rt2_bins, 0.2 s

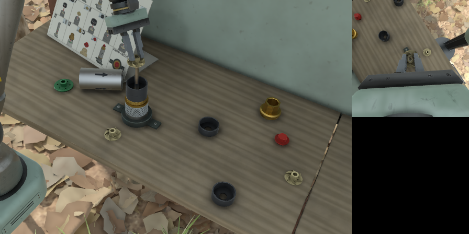R 489 -136 250, -23 -44 -87, -88 47 0, 18. Base. Camera -306 -671 967, 63 31 -71, 50 -87 6

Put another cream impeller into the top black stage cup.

0 128 127 124 128 127 122 254 128 128 128
